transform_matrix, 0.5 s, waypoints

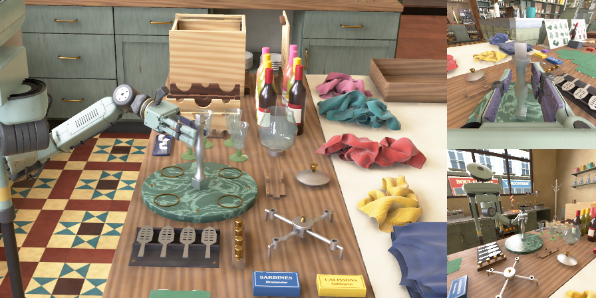R 628 183 177, 81 -57 -17, -58 -82 0, 38. Base. Camera 708 -1403 858, 0 91 -42, 100 1 2
matrix: 0.139 -0.575 0.806 0.628 -0.100 -0.818 -0.566 0.183 0.985 -0.002 -0.171 0.177; gripper: 0.038
base: 0.000 0.000 0.000

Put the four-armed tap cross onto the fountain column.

matrix: 0.250 -0.652 0.716 0.566 -0.221 -0.758 -0.614 0.183 0.943 -0.005 -0.333 0.171
